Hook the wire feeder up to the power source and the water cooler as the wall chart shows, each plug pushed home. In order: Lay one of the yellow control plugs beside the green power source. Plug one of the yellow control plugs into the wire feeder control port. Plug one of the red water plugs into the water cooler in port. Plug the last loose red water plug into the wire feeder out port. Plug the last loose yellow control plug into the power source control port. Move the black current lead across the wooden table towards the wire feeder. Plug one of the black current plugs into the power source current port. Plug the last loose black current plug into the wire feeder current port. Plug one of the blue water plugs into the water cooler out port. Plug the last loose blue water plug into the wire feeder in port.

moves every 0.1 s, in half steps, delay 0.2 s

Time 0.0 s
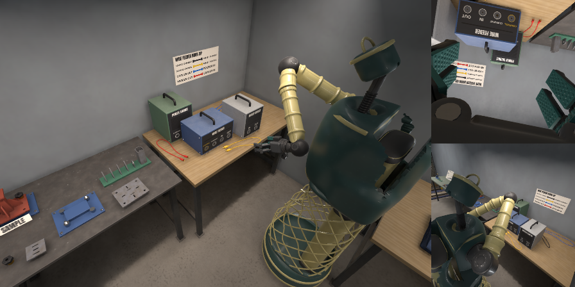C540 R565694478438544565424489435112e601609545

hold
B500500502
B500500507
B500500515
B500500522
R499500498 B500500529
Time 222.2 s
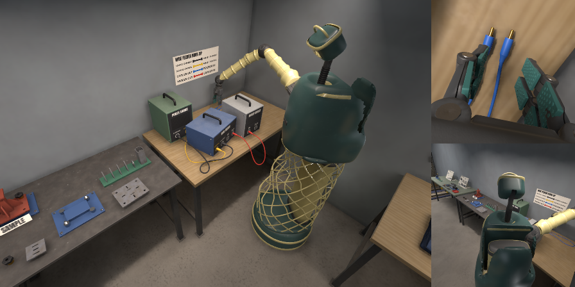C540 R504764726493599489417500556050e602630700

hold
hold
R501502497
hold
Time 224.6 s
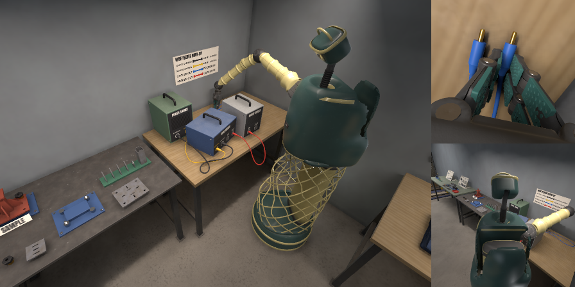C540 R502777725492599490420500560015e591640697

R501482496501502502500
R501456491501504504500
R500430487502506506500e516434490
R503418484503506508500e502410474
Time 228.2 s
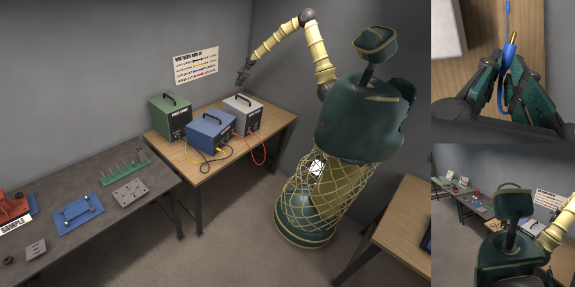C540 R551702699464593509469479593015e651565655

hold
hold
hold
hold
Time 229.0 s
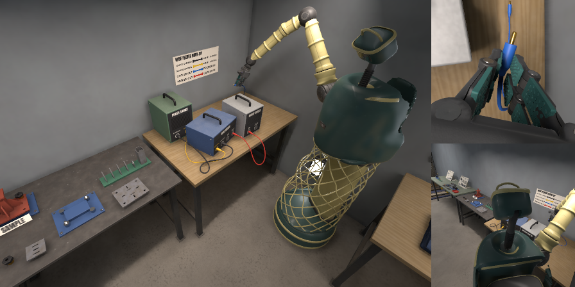C540 R550700694464593511469477592015e651562651

hold
hold
hold
hold
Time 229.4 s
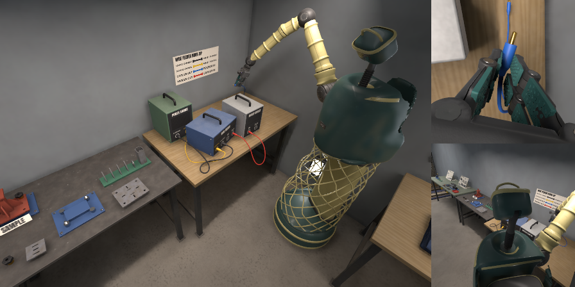C540 R550702697464593510469478592015e651565654

hold
R501494489
hold
hold
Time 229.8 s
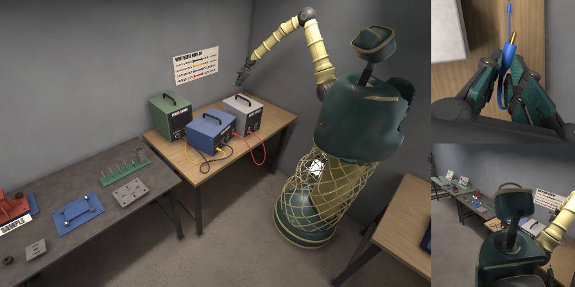C540 R550701696464593510469478592015e651563652

hold
hold
hold
hold
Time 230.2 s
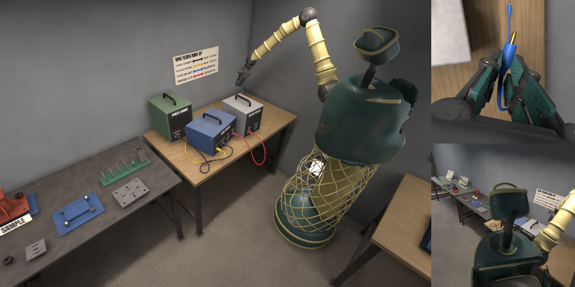C540 R551699694464593511469477592015e651564653

hold
hold
hold
hold
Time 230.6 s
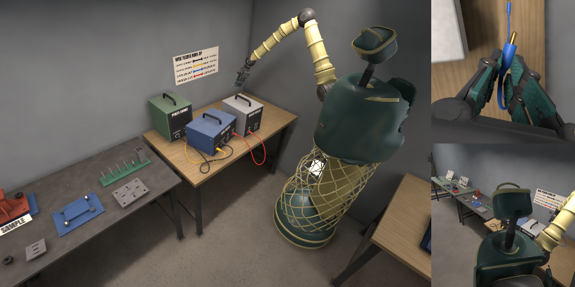C540 R550701697464593510469478592015e651564654

hold
hold
hold
hold
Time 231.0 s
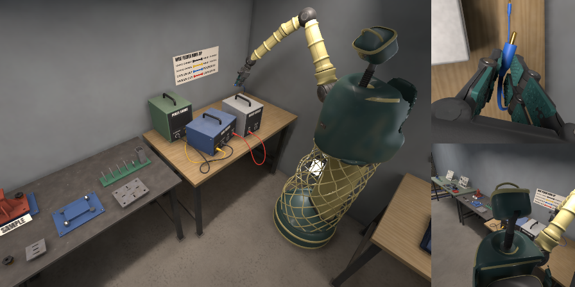C540 R550700695464593511469477592015e651564653

hold
hold
hold
hold
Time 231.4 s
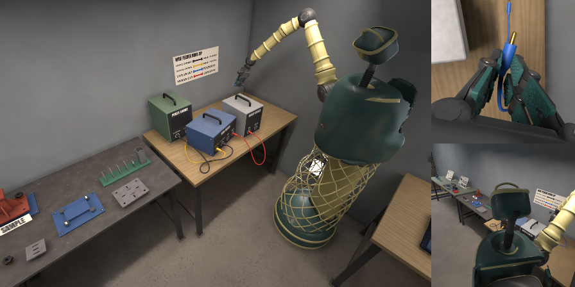C540 R550701696464593510469478592015e651565655

hold
hold
hold
hold
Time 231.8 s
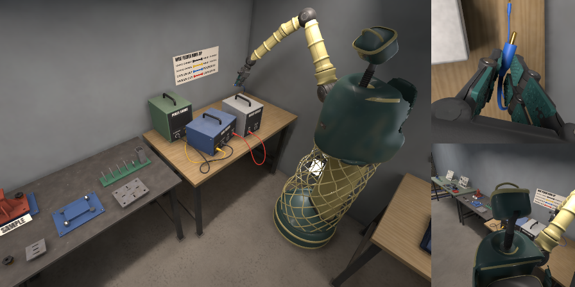C540 R550701695464593510469478592015e651564654

hold
hold
hold
hold
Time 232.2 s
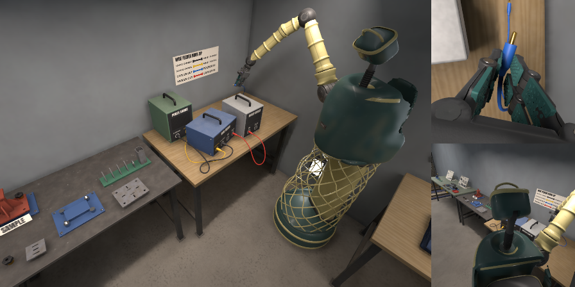C540 R550701696464593510469478592015e651565654

hold
hold
hold
hold
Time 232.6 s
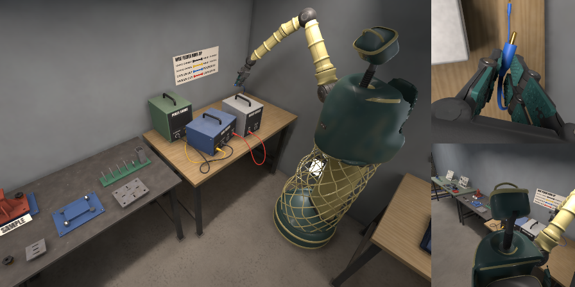C540 R550700695464593510469478592015e651565654

hold
hold
hold
hold
